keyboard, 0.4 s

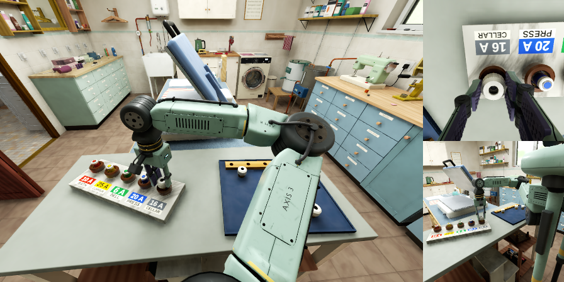R -165 412 330, 0 100 0, -94 0 35, 34. Base. Camera 504, 0 60 80, 100 0 0

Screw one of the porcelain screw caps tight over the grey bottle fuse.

> d1 e46 j1 x5
